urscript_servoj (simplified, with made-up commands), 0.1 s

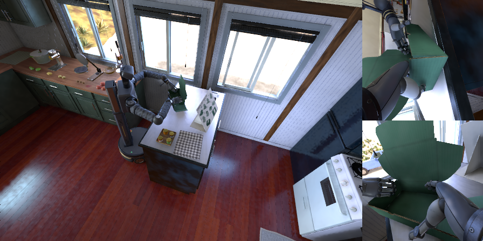R joints 89 50 -96 112 49 -26 100, 565 -35 73, 5 76 -65, 99 4 13, 96, tips 15 -24 116, 21 118 117, 4 118 118, -14 121 114, -29 118 91. L joints 68 55 -66 105 81 -40 -60, 614 162 44, 73 -4 -69, 1 100 -4, 4, tips 11 -42 121, 21 -60 124, 4 -61 124, -12 -61 122, -28 -63 109. Torso joints 614. Base. Camera 194 -1512 1327, 20 65 -73, 97 -25 4
right: servoj([1.5616, 0.8662, -1.6772, 1.9599, 0.8587, -0.4608, 1.7478])
right: rq_move(0)
right: set_thumb([0.015, -0.024, 0.116])
right: set_index([0.021, 0.118, 0.117])
right: set_middle([0.004, 0.118, 0.118])
right: set_ring([-0.014, 0.121, 0.114])
right: set_little([-0.029, 0.118, 0.091])
left: servoj([1.1907, 0.9555, -1.1582, 1.8318, 1.4104, -0.6995, -1.0472])
left: rq_move(245)
left: set_thumb([0.011, -0.042, 0.121])
left: set_index([0.021, -0.060, 0.124])
left: set_middle([0.004, -0.061, 0.124])
left: set_ring([-0.012, -0.061, 0.122])
left: set_little([-0.028, -0.063, 0.109])
set_torso([0.614])
set_base([0.000, 0.000, 0.0000])

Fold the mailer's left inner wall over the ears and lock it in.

right: servoj([1.5662, 0.8586, -1.6988, 1.9361, 0.9084, -0.4423, 1.7306])
right: set_index([0.021, 0.117, 0.118])
right: set_ring([-0.023, 0.113, 0.117])
right: set_little([-0.026, 0.121, 0.086])
left: servoj([1.2003, 0.9350, -1.1635, 1.8096, 1.4266, -0.7246, -1.0558])
left: rq_move(255)
left: set_thumb([0.014, -0.054, 0.115])
left: set_index([0.021, -0.055, 0.122])
left: set_middle([0.004, -0.058, 0.122])
left: set_ring([-0.012, -0.058, 0.121])
set_torso([0.613])
set_base([0.000, 0.000, 0.0004])
